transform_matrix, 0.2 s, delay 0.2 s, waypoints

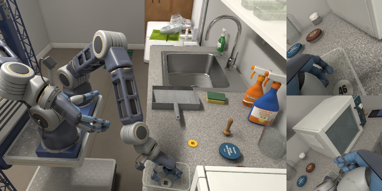R 450 -296 343, 79 52 -32, 41 -84 -37, 81, tips 13 -10 103, 18 89 104, 3 90 105, -11 90 102. L 648 -312 28, 3 -30 -95, -99 -11 0, 33, tips 13 -8 92, 13 -70 93, 5 -37 62, -8 -33 55. Camera 586 -703 702, -4 79 -61, 100 5 0
right matrix: 0.459 0.406 0.790 0.450 -0.161 -0.837 0.523 -0.296 0.874 -0.367 -0.319 0.343; gripper: 0.081; thumb: 0.013 -0.010 0.103; index: 0.018 0.089 0.104; middle: 0.003 0.090 0.105; ring: -0.011 0.090 0.102
left matrix: 0.106 -0.994 0.034 0.648 -0.946 -0.111 -0.303 -0.312 0.305 0.000 -0.952 0.028; gripper: 0.033; thumb: 0.013 -0.008 0.092; index: 0.013 -0.070 0.093; middle: 0.005 -0.037 0.062; ring: -0.008 -0.033 0.055

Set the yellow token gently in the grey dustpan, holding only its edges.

right matrix: 0.459 0.406 0.790 0.449 -0.160 -0.837 0.523 -0.296 0.874 -0.366 -0.319 0.343
left matrix: 0.191 -0.980 0.061 0.676 -0.930 -0.201 -0.307 -0.271 0.313 0.002 -0.950 0.068; thumb: 0.012 -0.007 0.092; index: 0.013 -0.071 0.093; middle: 0.005 -0.037 0.061
